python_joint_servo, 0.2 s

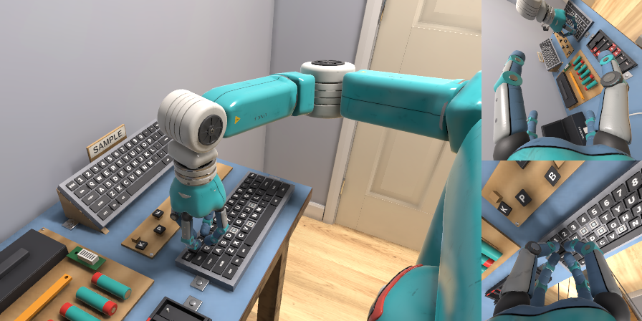R joints 70 41 -59 104 -100 98 68, 434 -134 50, -1 0 -100, -99 -11 1, 14, tips 0 -14 123, 14 0 123, 0 13 123, -13 0 123. L joints 43 66 -11 118 -71 67 -130, 438 201 261, 27 -80 -53, -94 -12 -31, 126, tips 0 73 123, 73 0 123, 0 -73 123, -73 0 123. Torso joints 410. Base. Camera 190 218 501, 36 -73 -58, -89 -45 2
right.servo_j([1.228, 0.711, -1.036, 1.820, -1.744, 1.719, 1.186])
right.gripper.move(0.014)
right.move_thumb(0.000, -0.014, 0.123)
right.move_index(0.014, 0.000, 0.123)
right.move_middle(0.000, 0.013, 0.123)
right.move_ring(-0.013, 0.000, 0.123)
left.servo_j([0.759, 1.158, -0.189, 2.051, -1.242, 1.176, -2.269])
left.gripper.move(0.126)
left.move_thumb(0.000, 0.073, 0.123)
left.move_index(0.073, 0.000, 0.123)
left.move_middle(0.000, -0.073, 0.123)
left.move_ring(-0.073, 0.000, 0.123)
torso.move(0.410)
base.move(0.000, 0.000, 0.000)

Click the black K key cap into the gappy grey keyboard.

right.servo_j([1.297, 0.633, -1.050, 1.612, -1.743, 1.705, 0.967])
right.gripper.move(0.005)
right.move_thumb(0.000, -0.009, 0.124)
right.move_index(0.009, 0.000, 0.123)
right.move_middle(0.000, 0.009, 0.123)
right.move_ring(-0.009, 0.000, 0.123)
